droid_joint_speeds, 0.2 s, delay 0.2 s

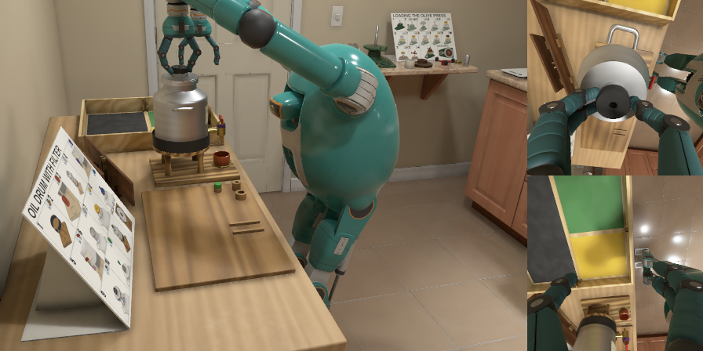R joints 111 98 -73 111 116 -104 -136, 363 -360 273, 0 -1 -100, -100 6 0, 108, tips 0 -63 145, 12 62 147, -12 62 146. L joints 129 32 -78 61 -64 106 -113, 478 -5 333, -1 1 -100, -99 -12 1, 38, tips 0 26 145, 12 -28 146, -12 -29 146. Torso joints 473. Base. Camera 674 1483 683, -27 -87 -42, -96 28 4

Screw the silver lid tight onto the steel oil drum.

[0.00, 0.00, 0.00, 0.00, 0.00, 0.00, -0.01, 0.14, 0.000, 0.000, 0.000, 0.000, 0.000, 0.000, 0.000, 0.000, 0.000, -0.10, -0.04, 0.19, -0.03, -0.15, 0.11, -1.43, 0.82, 0.000, 0.012, 0.009, 0.000, -0.009, 0.004, 0.000, -0.009, 0.002, 0.000, 0.000, 0.000, 0.00]
